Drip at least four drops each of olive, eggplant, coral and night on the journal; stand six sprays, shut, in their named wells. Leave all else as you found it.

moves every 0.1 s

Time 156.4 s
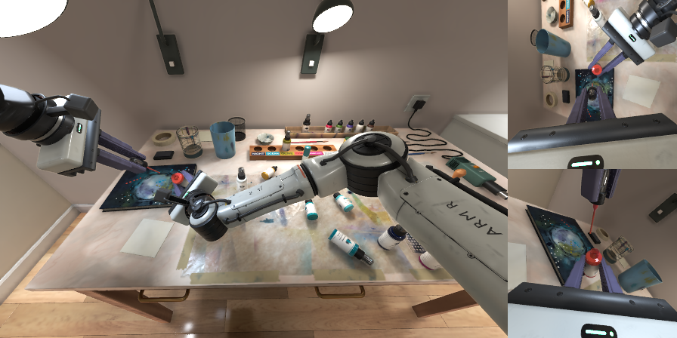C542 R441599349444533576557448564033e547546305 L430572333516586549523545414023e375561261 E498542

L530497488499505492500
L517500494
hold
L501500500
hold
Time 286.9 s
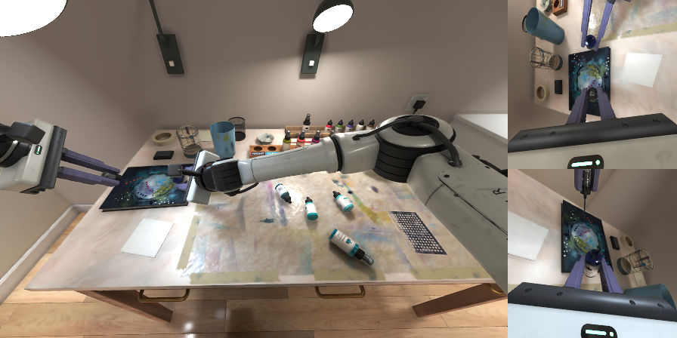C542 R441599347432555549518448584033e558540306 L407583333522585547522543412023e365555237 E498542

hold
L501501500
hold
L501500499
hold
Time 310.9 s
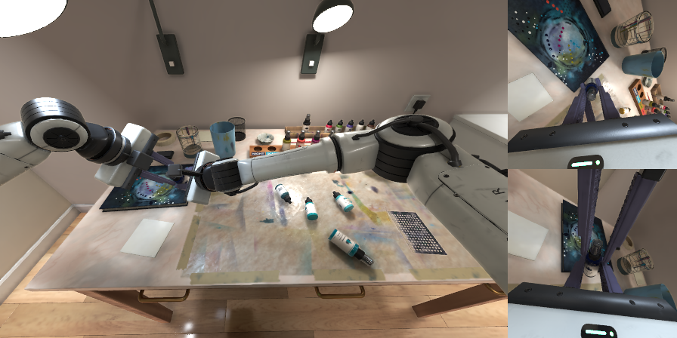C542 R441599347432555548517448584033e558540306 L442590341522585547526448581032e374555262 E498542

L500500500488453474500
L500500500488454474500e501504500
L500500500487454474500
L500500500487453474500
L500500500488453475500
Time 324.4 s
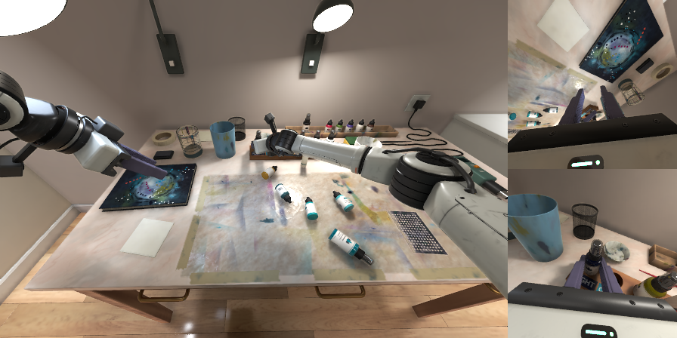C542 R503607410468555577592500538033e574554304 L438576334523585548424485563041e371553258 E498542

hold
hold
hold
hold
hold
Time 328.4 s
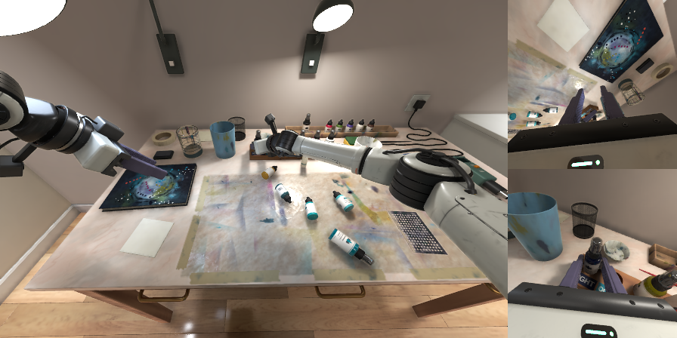C542 R503608410468555577592500538043e574555304 L438576334523585548424485563041e371553258 E498542

hold
R501494495
R504487488
R508478480500499499500
R511475474500498498528e531482494
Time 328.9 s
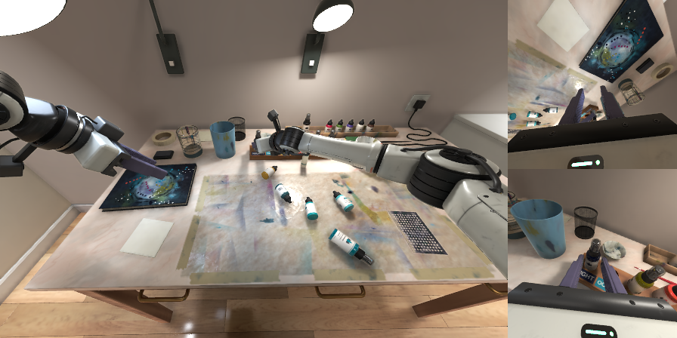C542 R505601404468555577592499539043e581552303 L438576334523585548424485563041e371553258 E498542

R512478474501495495500
R511487476501491491500
R510493479502489488500
R510497480502488486500
R509498481502487486500
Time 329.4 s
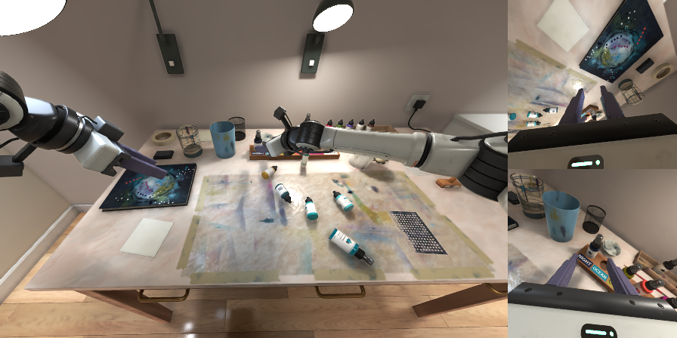C542 R511595391466559573581479555071e594543299 L438576334523585548424485563041e371553258 E498542

R509498482503487486500
R510498482503488486500
R510498482502488486500e510482494
R509498482502487486500e510480493
R509498482502487486500
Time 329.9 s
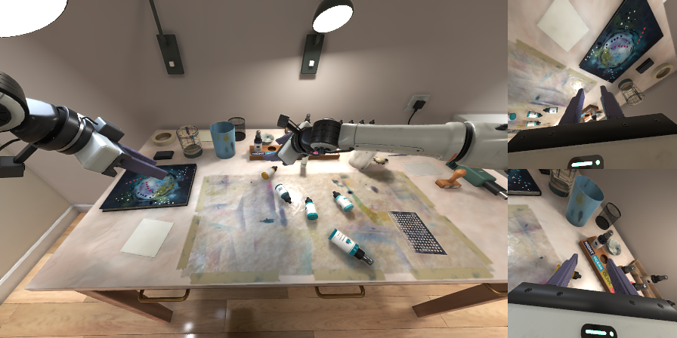C542 R517594381465564568557457570071e601535295 L438577334523585548424485563041e371553258 E498542

R510498482502488486500
R510497482502488486500
R511498482502488486500
R510498482503487486500
R510498482503487486500
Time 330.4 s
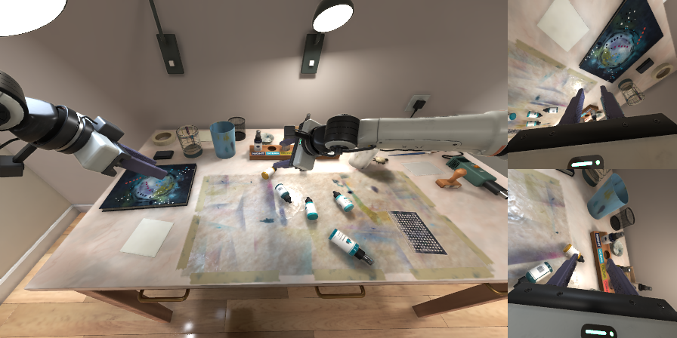C542 R522593371467570564526441577071e606527290 L438576334523585548424485563041e371553258 E498542

R510499482502487486500
R510499483502487487500
R509499482502486488500e508488490
R509499482502485488500e509488489
R509499482502485489500e509492489
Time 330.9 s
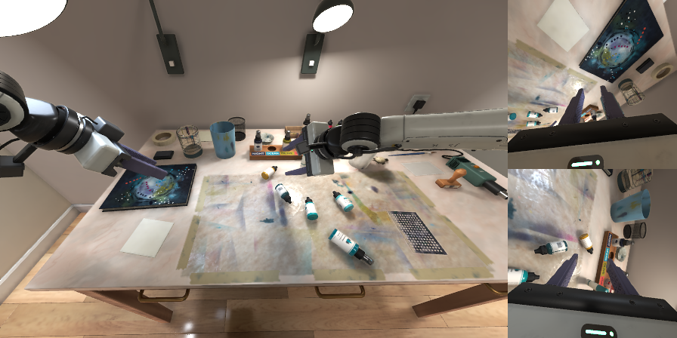C542 R528592361468574559490436576071e611521285 L438576334523585548424485563041e371553258 E498542

R510500482502485489500e510493488
R510500482502485489500e509493488
R509500481502484489500e509493488
R510500481502484489500
R510500482502485489500
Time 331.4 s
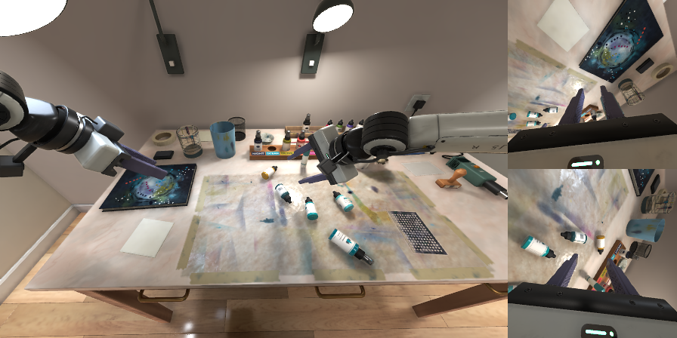C542 R533592351467579553455438565071e616518278 L438576334523585548424485563041e371553258 E498542

R510500482502485489500
R510500482502485489500e510504489
R510500482502485489500e511507489
R510500482502484489500
R510499482502484489500
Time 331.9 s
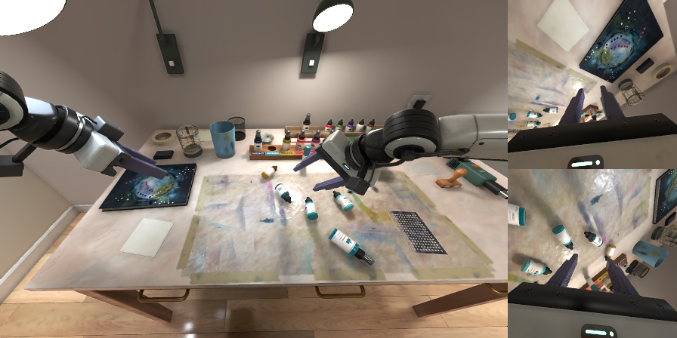C542 R539591341469583547427448544071e622519272 L437576334523585548424485563041e371553258 E498542

R510500481502485489500
R510501482502485489500
R510501483502484490500
R510501482501483492500
R510501481501483492500
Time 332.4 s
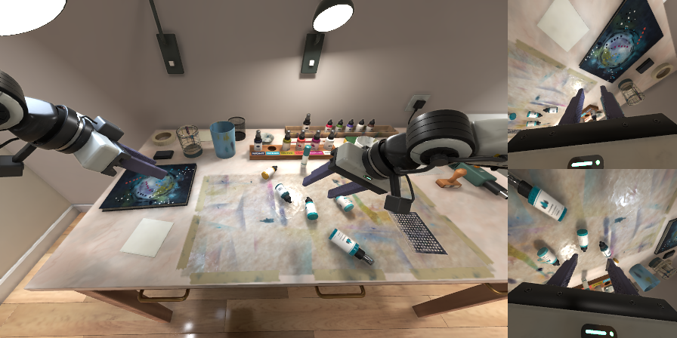C542 R545592331471587541409462517071e626520265 L438576334523585548424485563041e371553258 E498542

R509501481502483492500e511513486
R509502482502483493500e509511486
R510503482501482493500e508508486
R510501482501482493500
R510502481501483492500
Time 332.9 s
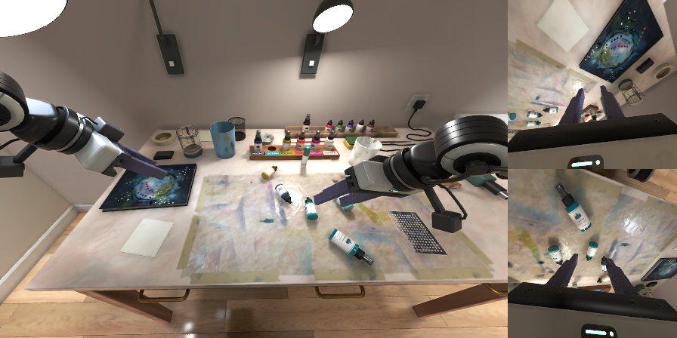C542 R550593321471589534405475484071e632526257 L438576334523585548424485563041e371553258 E498542

R510501482502483492500
R509501482501482493500
R510502482501482493500
R510502481501483493500
R510502481501483493500
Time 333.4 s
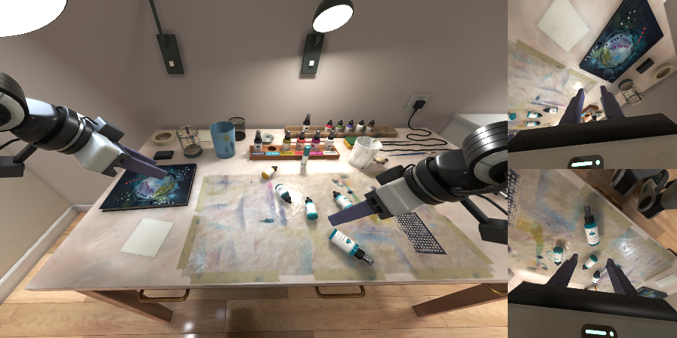C542 R555594310472592527413488453071e635530249 L438576334523585548424485563041e371553258 E498542

R510502482502483492500
R510502483502483492500
R509501484501484493500
R507501488500488495500
R505501493500493497500
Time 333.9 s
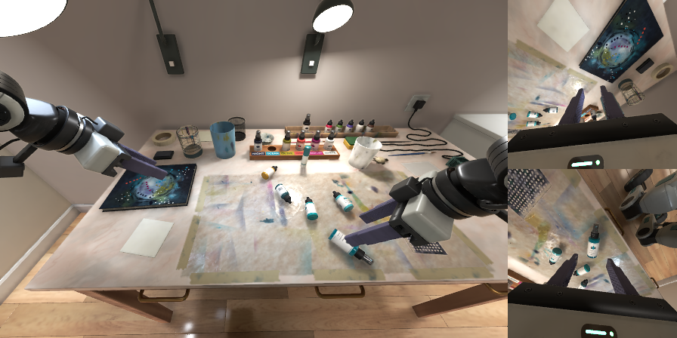C542 R560594302477595523428499430071e637534243 L437576334523585548424485563041e371553258 E498542

R502500497
R500500499
R500500500500500500500
hold
hold
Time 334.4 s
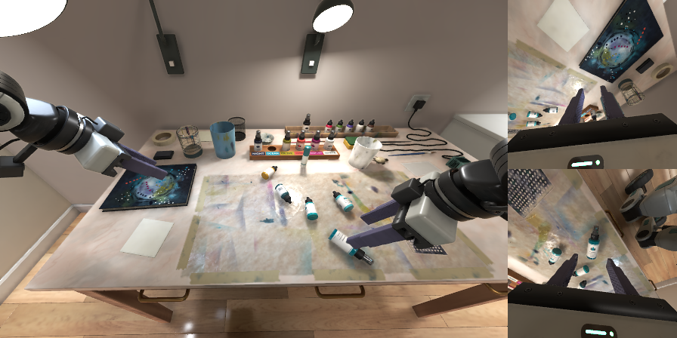C542 R560594302477595523429500429071e637535242 L438576334523585548424485563041e371553258 E498542

R500507500500500500496
R500517500
R499529499
R499537500500500500496
R500536500500501500496
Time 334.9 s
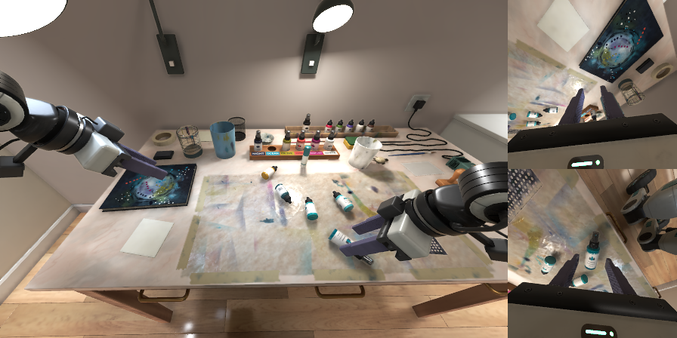C542 R560608302477595522429500429063e637537243 L438576334523585548424485563041e371553258 E498542

R500530500500501500496
R500519500501500500496
R500510500500500500496
R500504500500500500496
R500501500
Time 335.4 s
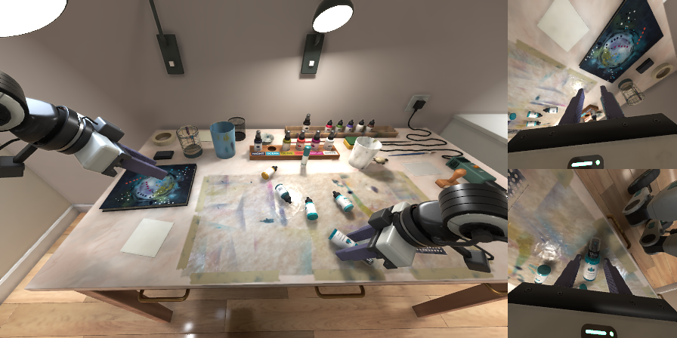C542 R560616302477595523429500430055e636538245 L438576334523585548424485563041e371553258 E498542

hold
R500501500500500500496
hold
R500501500500500500496
hold
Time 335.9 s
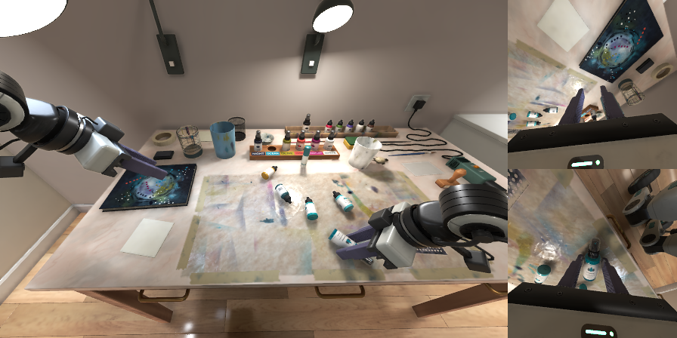C542 R560616302477595523429500430047e636538245 L438576334523585548424485563041e371553258 E498542

R500501500500500500496
hold
R500501500500500500496
hold
R500501500500500500496
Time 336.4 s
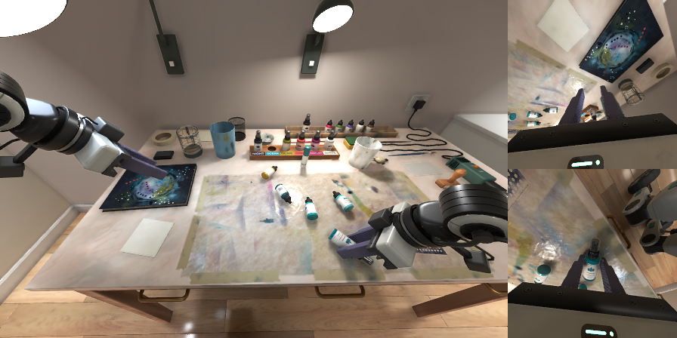C542 R560616302477595523429500430035e636538244 L438576334523585548424485563041e371553258 E498542

hold
R500501500500500500496
hold
R500501500500500500496
hold
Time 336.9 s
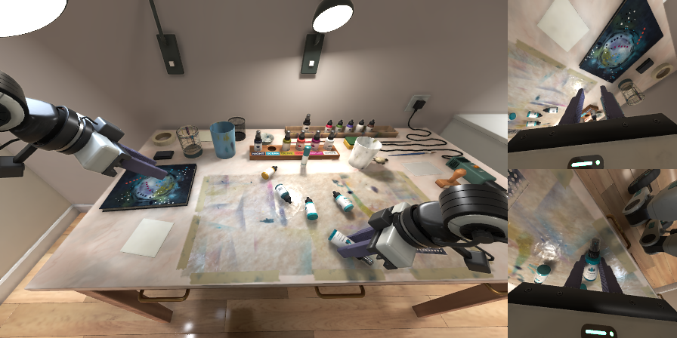C542 R560616302477595523429500430033e637538244 L438576334523585548424485563041e371553258 E498542

R500501500500500500496
hold
hold
R500493500
R500483501
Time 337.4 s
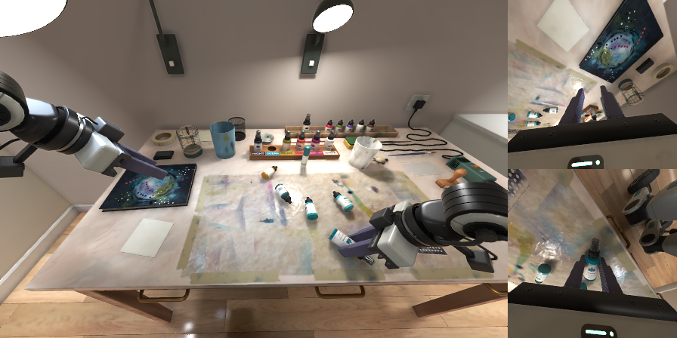C542 R560613301477595523429500430032e637538244 L438576334523585548424485563041e371553258 E498542

R499471503500502501500
R498465505500504501500
R496470510500508502500
R493480516500513504500
R491489520500516505500
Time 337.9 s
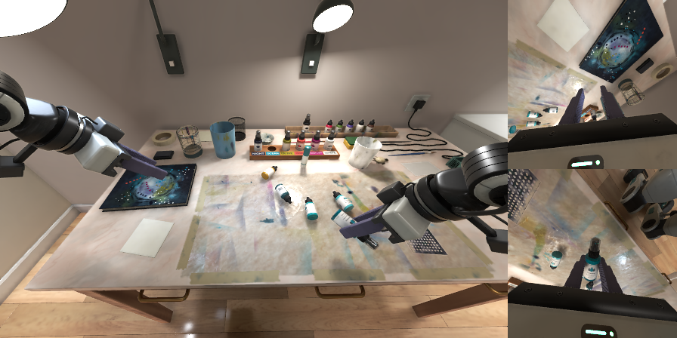C542 R558599307477594527419496442032e636534246 L438576334523585548424485563041e371553258 E498542

R491493521500518505500
R491494521500518505500
R491494521500518506500
R491494522501518506500
R491494522501519505500
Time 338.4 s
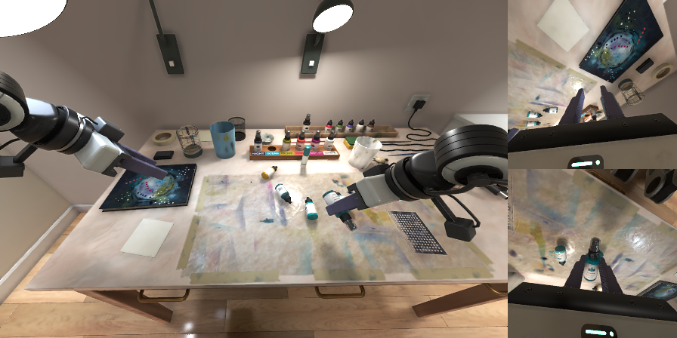C542 R553596319478591534405487473032e632530256 L438576334523585548424485563041e371553258 E498542

R491493521500519505500
R491493521500518506500
R491494521501518506500
R492494521501518505500
R492494520500518506500e488490516
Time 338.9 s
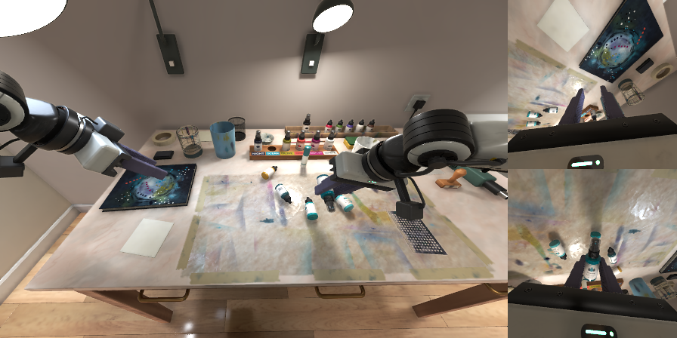C542 R548592331483589542403478507032e626525267 L437576334523585548424485563041e371553258 E498542

R493495518501518507500
R495496514502517508500
R496497510502517509500
R498498508503516509500
R498499506503516510500
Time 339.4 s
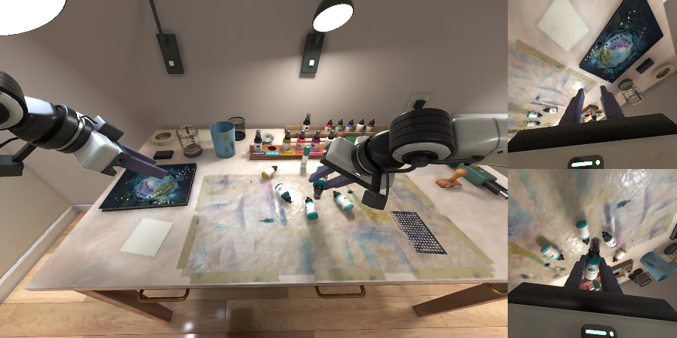C542 R545591337484585550415462536032e624524271 L438576334523585548424485563041e371553258 E498542

R498500506503516510500
R499499506503516510500
R499499506503516510500
R499499506503516510500
R499499506503516510500
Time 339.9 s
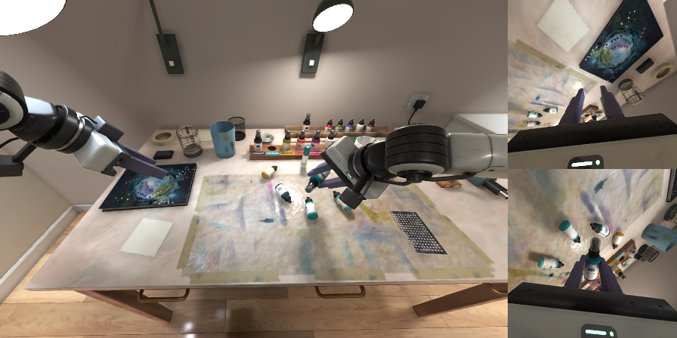C542 R545590341485579560439445557032e624527272 L438576334523585548424485563041e371553258 E498542

R499499506503516510500e498501504
R499499506503516510500
R499499506503516510500
R499499506503516510500
R499499506503516510500
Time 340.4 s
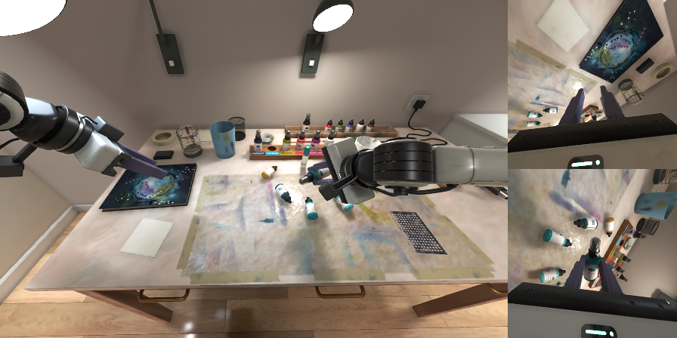C542 R544590344490573568470433567032e622529275 L438576334523585548424485563041e371553258 E498542

R499499506503516510500
R499499506503516510500
R500499506503516510500
R500499505503516510500
R500499505503516510500e490502511
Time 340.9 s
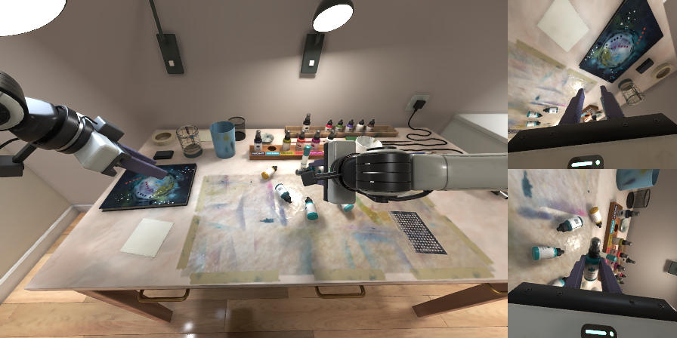C542 R544590347498568574505427568032e618532280 L438576334523585548424485563041e371553258 E498542

R500499506503516510500e488501512
R500499506503516510500
R500499505503516510500
R500500504503516510500
R499500506503516510500
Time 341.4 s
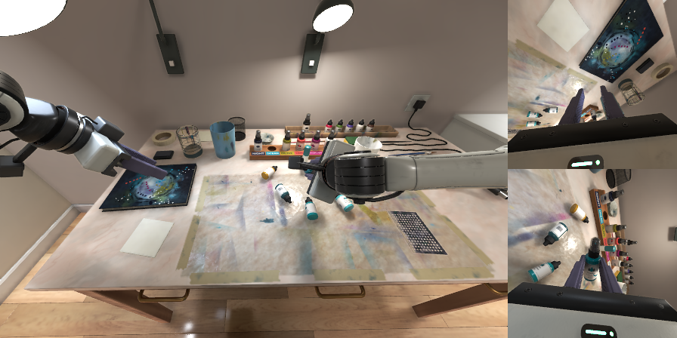C542 R544589350509564576539427557032e612534287 L438576334523585548424485563041e371553258 E498542

R497500510504514510500
R495500514505513511500
R491501520506511513500
R488501526508509514500
R486501529509509515500
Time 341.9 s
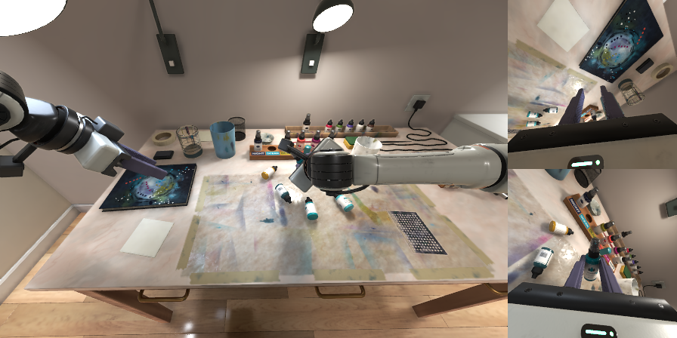C542 R539590361512558581566435537032e605539292 L438576334523585548424485563041e371553258 E498542

R485502529509508515500e486511509
R486502529509508515500
R486501529508508515500
R486501528508508515500
R486501528509508515500
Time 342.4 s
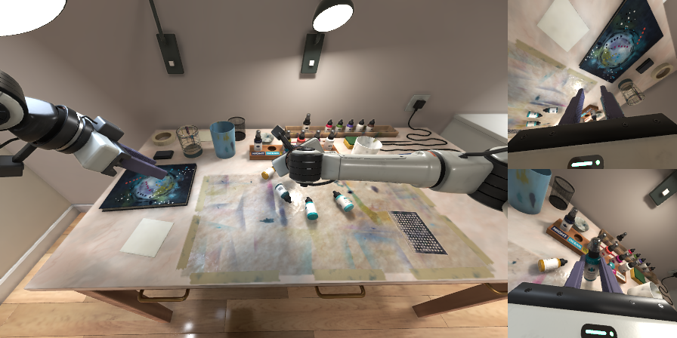C542 R532591377510548587587453515032e597547297 L437576334523585548424485563041e371553258 E498542

R486501529509509515500e479511509
R487501529509509514500e477496511
R487501528509508514500e472485513
R487501528508508515500e470485512
R487501528508508515500e467488511
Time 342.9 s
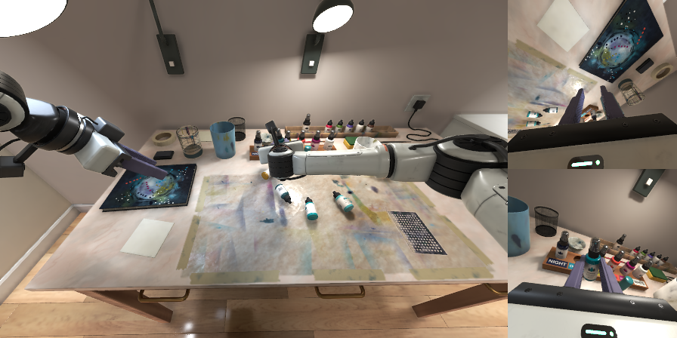C542 R524592393514537592598479494032e583546303 L438576334523585548424485563041e371553258 E498542

R487501528508508515500e467493509
R489502528507508513500e469499506
R492502525506507511500e472501504
R495502514504504506500
R498501504501501502500
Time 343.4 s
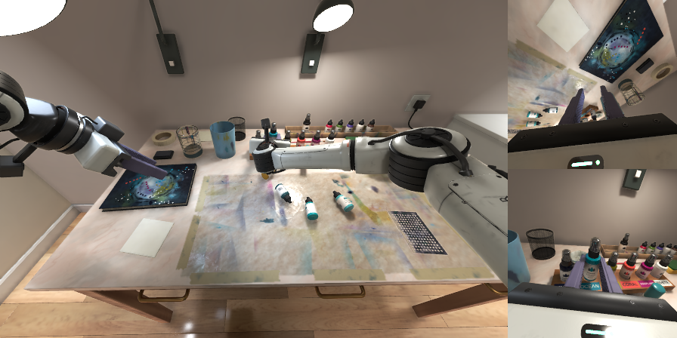C542 R519593404518530594598499481032e568545306 L438576334523585548424485563041e371553258 E498542

hold
hold
R501502508500500501500e494496501
R502505516501501501500e487497501
R501505514e487499501
